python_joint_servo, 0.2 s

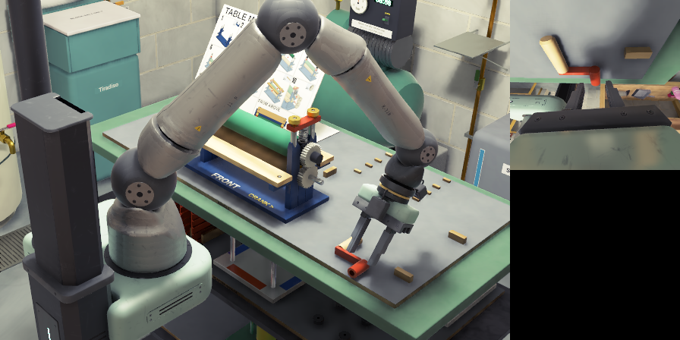R joints 45 34 10 107 -19 67 -26, 335 -282 58, -47 9 -88, 2 -99 -10, 40. Torso joints 526. Base. Camera -645 -963 904, 62 61 -50, 71 -70 2
arm.servo_j([0.785, 0.599, 0.177, 1.868, -0.329, 1.166, -0.452])
arm.gripper.move(0.040)
torso.move(0.526)
base.move(0.000, 0.000, 0.000)

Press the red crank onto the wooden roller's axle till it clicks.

arm.servo_j([0.785, 0.603, 0.176, 1.872, -0.331, 1.157, -0.451])
base.move(0.000, 0.000, 0.001)
